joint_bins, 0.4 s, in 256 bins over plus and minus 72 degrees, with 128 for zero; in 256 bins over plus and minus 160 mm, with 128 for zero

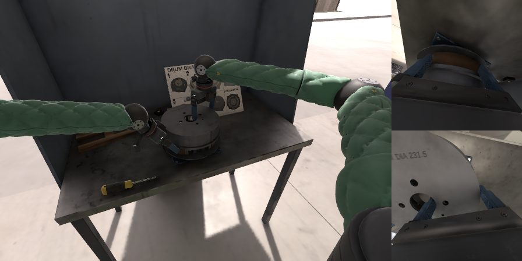R joints 84 64 -82 103 -92 92 24, 770 -431 953, 0 1 -100, 25 -97 -1, 97. L joints 98 16 -109 103 84 -39 16, 718 -231 896, 14 -52 -84, 97 26 0, 110. Torso joints 625. Base. Head -29 36. Camera 147 -50 1398, 70 -39 -60, -48 -88 0

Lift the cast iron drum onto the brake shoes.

126 128 128 128 127 126 128 201 127 128 127 128 126 129 128 255 128 128 128 128 128 128
